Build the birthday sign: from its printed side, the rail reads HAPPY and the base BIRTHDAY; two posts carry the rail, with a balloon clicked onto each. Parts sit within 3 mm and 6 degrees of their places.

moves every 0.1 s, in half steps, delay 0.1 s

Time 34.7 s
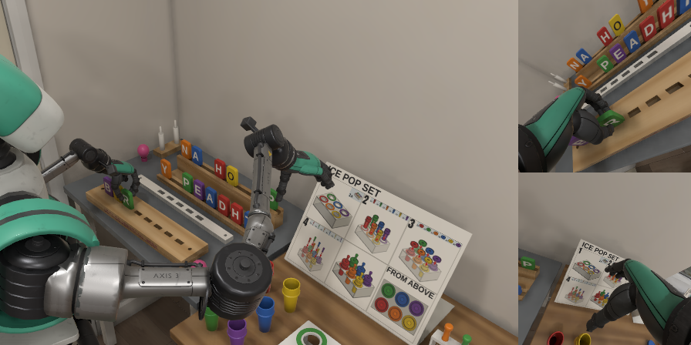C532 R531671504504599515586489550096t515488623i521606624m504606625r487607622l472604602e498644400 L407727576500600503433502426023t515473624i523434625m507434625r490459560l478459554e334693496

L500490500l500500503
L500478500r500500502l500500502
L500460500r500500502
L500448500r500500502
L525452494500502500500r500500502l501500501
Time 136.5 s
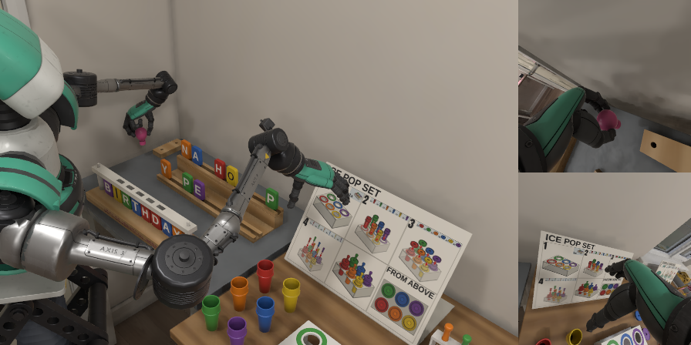C532 R539671494509599513597489521096t515488623i521606624m504606625r487607622l472604602e476644405 L403711657500600501600500508034t515480624i524431625m506430625r490460558l479461553e377647593

L483402456r500499498
L470434424l500499499
L461466397498500499500r499499499l500499499e426360486
L454484378
L452488377
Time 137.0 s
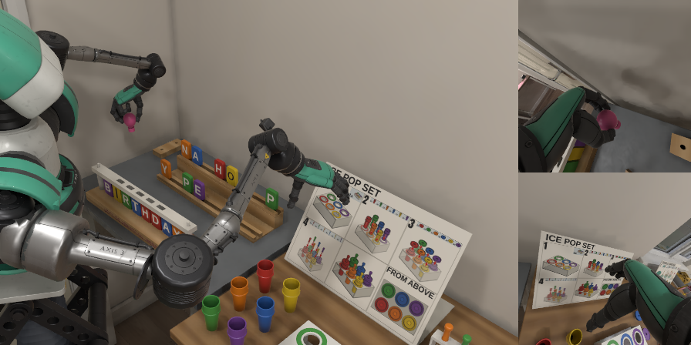C532 R539671494509599513597489521096t515488623i521606624m504606625r487607622l472604602e476644405 L395696637500600502600500508034t515479624i524431625m506430625r490458557l478459551e359617591

L451488379t502476494r500498499l500499499
L455490381
L455490384
L457492389e480428454
L466504412e532410461
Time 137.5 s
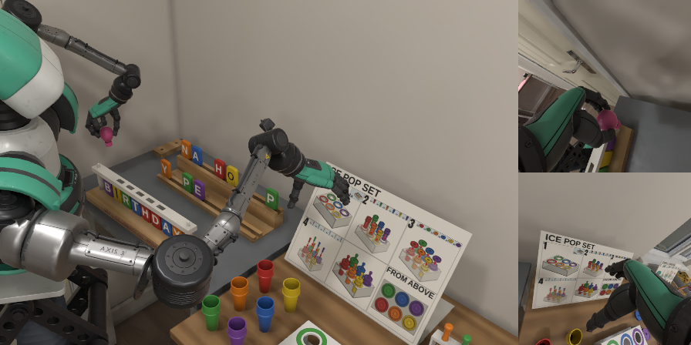C532 R539671494509599513597489521096t515488623i521606624m504606625r487607622l472604602e476644405 L384694607500600501600499508034t515479624i524431625m506430625r490457556l478458551e349597581

L478518438e583408470
L488526464e594432482
L496526483e571468493
L499518497e539490501
Le518498502
